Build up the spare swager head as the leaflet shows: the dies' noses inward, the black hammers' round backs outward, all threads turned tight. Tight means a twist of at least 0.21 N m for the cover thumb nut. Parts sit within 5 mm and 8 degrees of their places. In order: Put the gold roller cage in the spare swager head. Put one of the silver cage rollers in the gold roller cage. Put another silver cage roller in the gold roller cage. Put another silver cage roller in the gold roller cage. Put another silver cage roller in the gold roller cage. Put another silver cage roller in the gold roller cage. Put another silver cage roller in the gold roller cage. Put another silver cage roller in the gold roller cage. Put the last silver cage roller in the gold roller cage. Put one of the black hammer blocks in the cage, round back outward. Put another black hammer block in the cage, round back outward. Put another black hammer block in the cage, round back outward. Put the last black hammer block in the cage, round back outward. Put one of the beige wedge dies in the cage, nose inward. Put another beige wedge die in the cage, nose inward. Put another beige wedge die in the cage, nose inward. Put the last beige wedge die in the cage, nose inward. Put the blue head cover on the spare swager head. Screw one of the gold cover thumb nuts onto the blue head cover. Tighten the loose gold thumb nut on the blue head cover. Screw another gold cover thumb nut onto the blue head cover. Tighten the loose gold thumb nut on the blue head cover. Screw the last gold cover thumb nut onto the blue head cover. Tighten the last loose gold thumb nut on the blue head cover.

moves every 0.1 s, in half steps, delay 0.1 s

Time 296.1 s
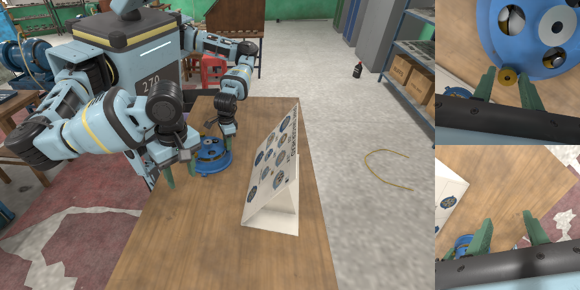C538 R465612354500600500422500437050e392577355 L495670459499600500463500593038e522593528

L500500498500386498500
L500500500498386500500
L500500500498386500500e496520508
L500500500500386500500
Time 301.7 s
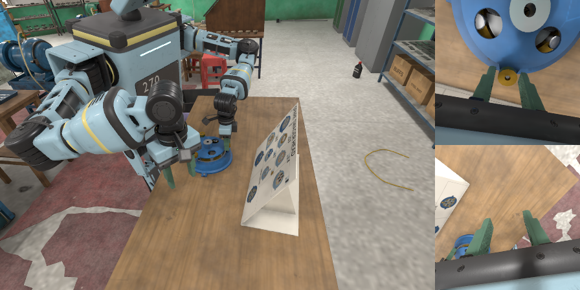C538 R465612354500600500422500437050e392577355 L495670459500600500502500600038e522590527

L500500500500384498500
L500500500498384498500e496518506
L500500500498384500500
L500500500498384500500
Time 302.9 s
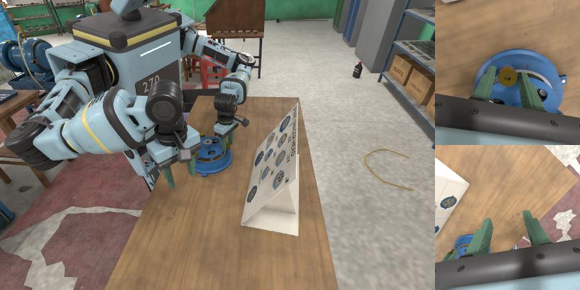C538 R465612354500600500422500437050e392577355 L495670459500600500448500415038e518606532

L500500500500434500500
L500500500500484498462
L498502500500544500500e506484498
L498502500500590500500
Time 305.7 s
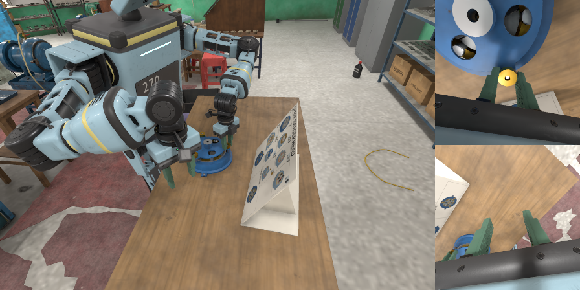C538 R465612354500600500422500437050e392577355 L495670459499600499574501567027e522587526

L500500500502544498500
L500500500502542498500e498486490
L500500500502526498500
L500500500502510498500
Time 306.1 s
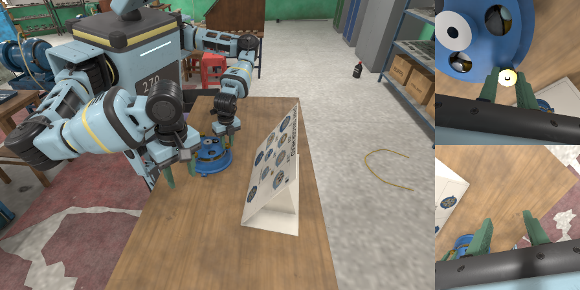C538 R465611354500600500422500437050e392577355 L495670459499600499591501541027e522586525

hold
hold
L500500500502516498500
L500500500502530498500
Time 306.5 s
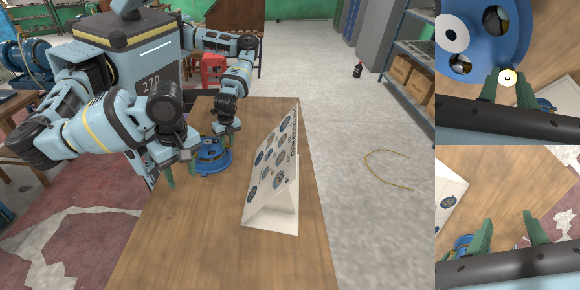C538 R465612354500600500422500437050e392577355 L495670459499600499592501538027e522585525

L500500500502536498500
L500500500502536498500
L500500500502524498500
hold
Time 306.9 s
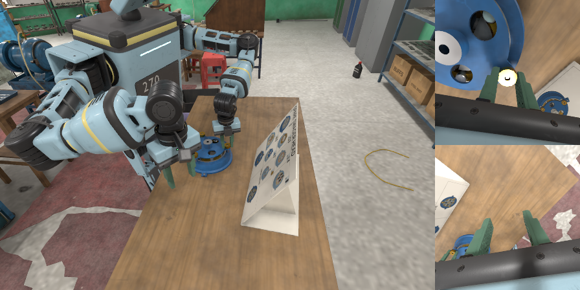C538 R465611354500600500422500437050e392577355 L495670459500600500599500515027e522584524

hold
L500500500500504500511
hold
hold
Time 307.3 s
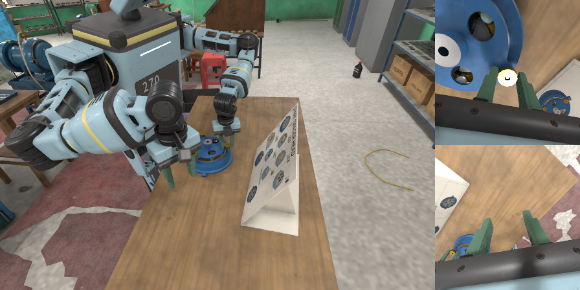C538 R465611354500600500422500437050e392577355 L495670459500600500599500513038e522584524

hold
L500496500
L500476500
L500452500
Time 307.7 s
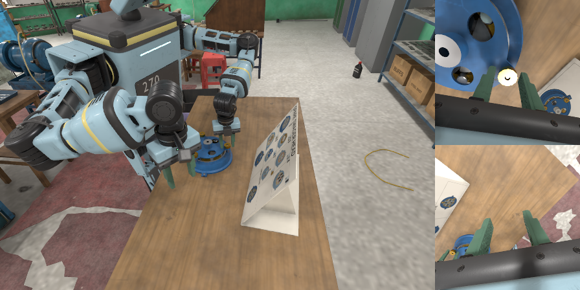C538 R465612354500600500422500437050e392577355 L495669459500600500599500512038e522584524

L500428504
L494412512e508444516
L482416530
L472430546500500500512
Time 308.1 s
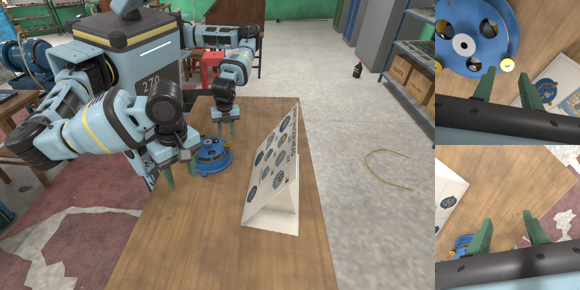C538 R465612354500600500422500437050e392577355 L494653461500600500599500513038e524575527

L472450548
L480468536
L490486518502500500500
hold
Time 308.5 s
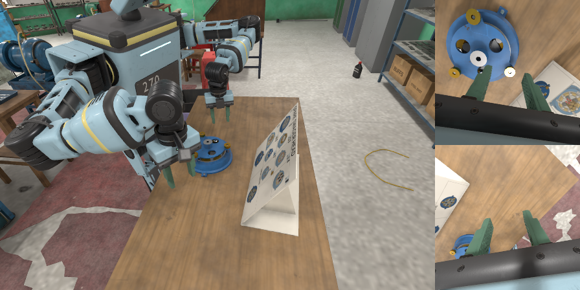C538 R465611354500600500422500437050e392577355 L489643470500600499599500513050e525568534

hold
hold
hold
hold
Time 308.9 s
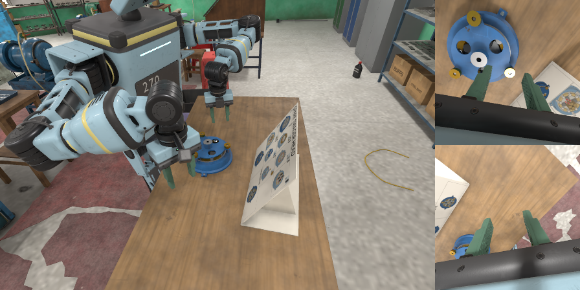C538 R465612354500600500422500437050e392577355 L489643470500600500599500513050e525568534

hold
hold
hold
hold
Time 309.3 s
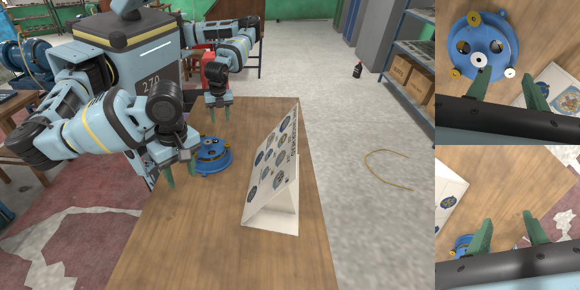C538 R465611354500600500422500437050e392577355 L489643470500600500599500513050e525568534

hold
hold
hold
hold
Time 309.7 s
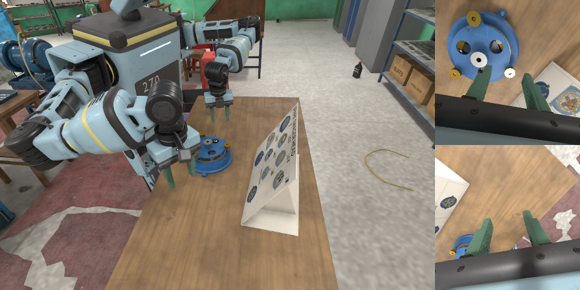C538 R465611354500600500422500437050e392577355 L489643470500600500599500513050e525568534

done
